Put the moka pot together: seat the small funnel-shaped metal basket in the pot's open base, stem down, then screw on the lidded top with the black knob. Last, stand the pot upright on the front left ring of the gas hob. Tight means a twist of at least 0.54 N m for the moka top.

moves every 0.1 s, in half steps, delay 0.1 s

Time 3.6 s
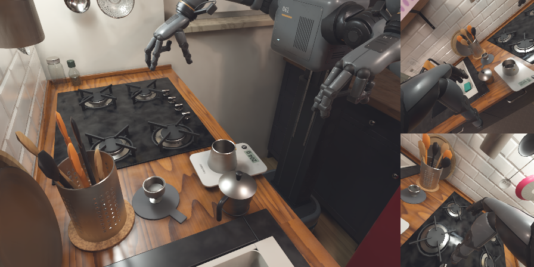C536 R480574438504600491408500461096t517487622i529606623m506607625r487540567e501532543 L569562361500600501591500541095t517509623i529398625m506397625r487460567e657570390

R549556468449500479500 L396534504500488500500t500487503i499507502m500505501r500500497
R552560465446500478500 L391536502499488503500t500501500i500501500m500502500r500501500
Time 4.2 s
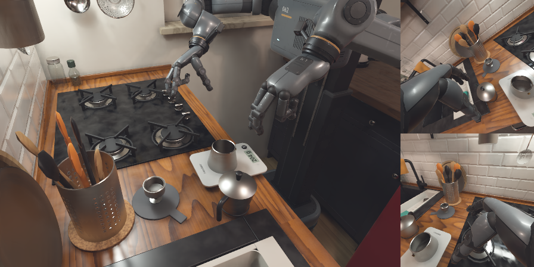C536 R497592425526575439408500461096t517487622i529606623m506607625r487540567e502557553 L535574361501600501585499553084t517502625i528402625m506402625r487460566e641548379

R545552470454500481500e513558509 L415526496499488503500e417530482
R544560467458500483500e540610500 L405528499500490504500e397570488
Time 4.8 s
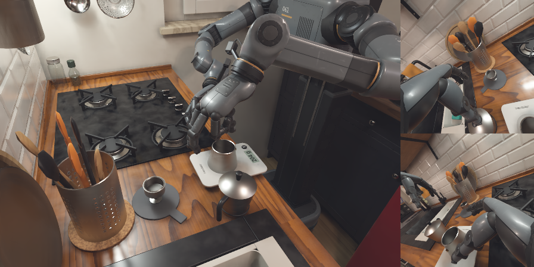C536 R511611413536540416408500460096t517487622i529606623m506607625r487540567e515588550 L502584361500600501577499564090t517506624i528400625m506400625r487460567e606561378

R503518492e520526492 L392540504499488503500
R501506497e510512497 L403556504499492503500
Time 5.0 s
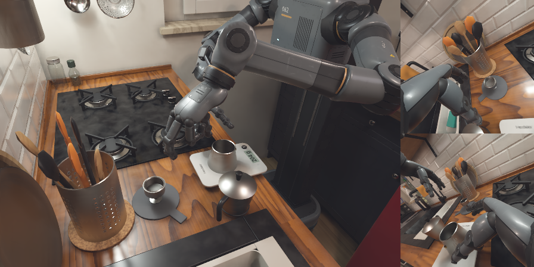C536 R511615411536540416408500461096t517487622i529606623m506607625r487540567e517591549 L490589361501600501573499568090t517506624i528400625m506400625r487460567e594564382

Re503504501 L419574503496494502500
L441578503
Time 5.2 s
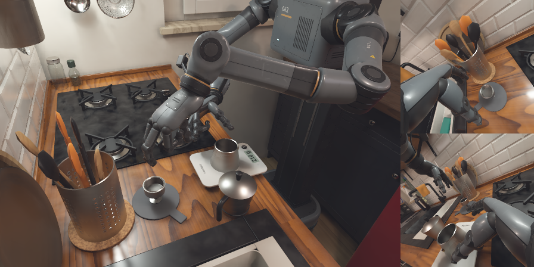C536 R511615411536540416408500461096t517487622i529606623m506607625r487540567e518591549 L480596361501600501571499570090t517506624i528400625m506400625r487460567e585566386

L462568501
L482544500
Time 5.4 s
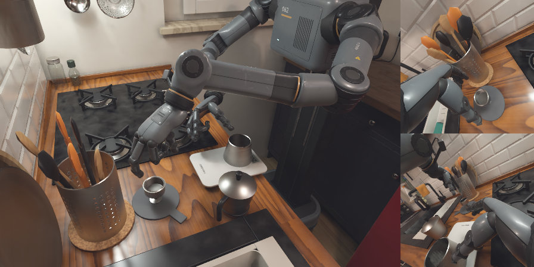C536 R511615411536540416408500461096t517487622i529606623m506607625r487540567e518591549 L475604361501600500571499571090t517506624i528400625m506400625r487460567e581568389

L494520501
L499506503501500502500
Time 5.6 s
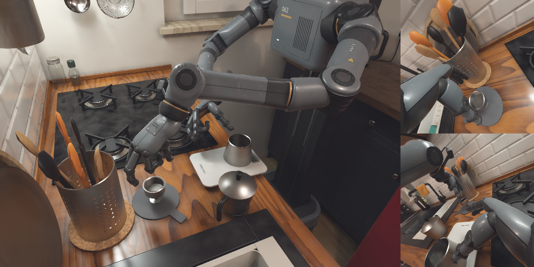C536 R511615411536541416408500461096t517487622i529606623m506607625r487540567e517591549 L473608361501600500571500571090t517506624i528400625m506400625r487460567e581569390

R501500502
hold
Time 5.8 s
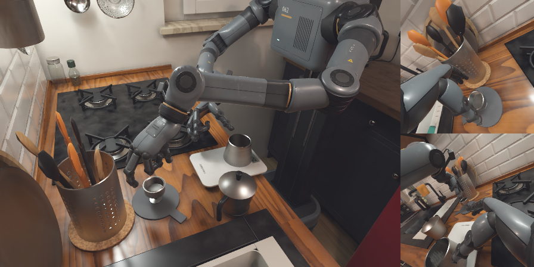C536 R511615411536541416408500461096t517487622i529606623m506607625r487540567e518591549 L473608361500600500571500571090t517506624i528400625m506400625r487460567e581569390

hold
R518504509500498500500e513516509 L501516497t500498500i500501500m500502500
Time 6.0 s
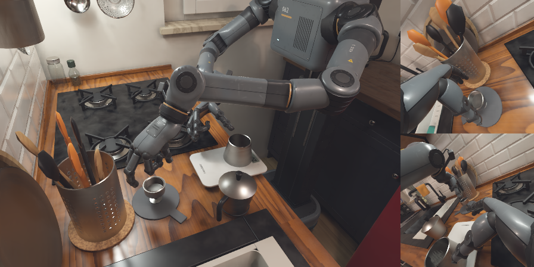C536 R511615411536541416408500461096t517487622i529606623m506607625r487540567e518591549 L473608361500600500571500571090t517506624i528400625m506400625r487460567e581569390

R535508516e530534519 L502532495t500493500i499507500m500507500
R546510519500496500500e544546520 L503540496t500489500i499511500m500512500
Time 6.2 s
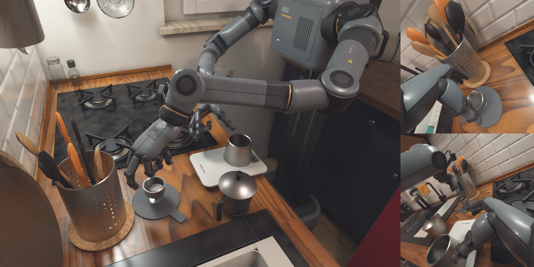C536 R515616413537541416408500460096t517487622i529606623m506607625r487540567e521595551 L473612360500600500571500571085t517504624i528402625m506403625r487460567e581571390

R551512517e545544517 L502540499t500490500i499510500m500512500
R548516498500498500500e544540498 L500536500t500491500i499510500m500512500
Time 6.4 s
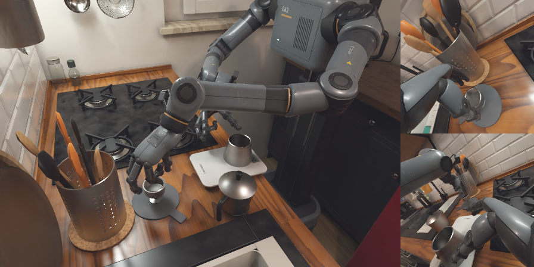C536 R521618415538541417409500459096t517487622i529606623m506607625r487540567e526600553 L473616360500600500571500571069t517496624i527410625m506411625r487460567e581572391

R542522476500498500500e546538476 L500528500t500490500i499510500m500512500
R531524459e550536461 L500516500t500491500i499510500m500512500
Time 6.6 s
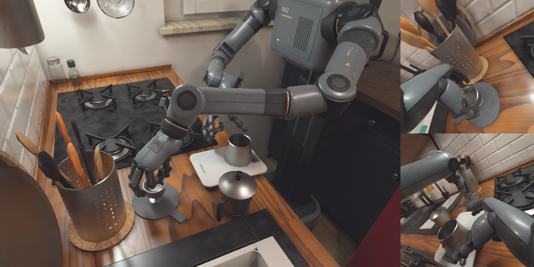C536 R526620412539541417409500458096t517487622i529606623m506607625r487540567e531604551 L473619360500600500571500571057t517491624i527416625m506418625r487460567e581573392

R525524456e544530455 Lt500491500i499511500m500507500
R519520463e536522461 Lt500491500i500505500m500505500
